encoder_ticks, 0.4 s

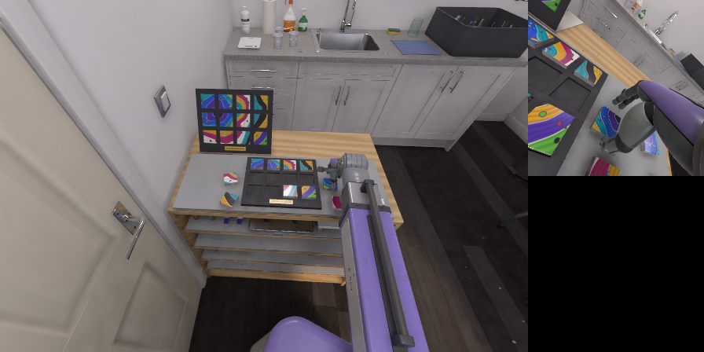R joints -19 89 55 -1 -52 2, 658 223 63, 0 1 -100, 95 30 0, 63, tips 15 8 122, 24 86 123, 6 86 123, -8 32 78, -18 32 70. Torso joints 625. Base. Camera 26 206 751, 58 29 -76, 45 -90 0
1833,3059,55,2041,1459,2070,63,15,8,122,24,86,123,6,86,123,-8,32,78,-18,32,70,625,0,0,2048

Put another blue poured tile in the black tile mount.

1838,3047,59,2033,1472,2072,63,15,8,122,24,86,123,6,86,123,-8,32,78,-17,32,71,625,0,0,2048
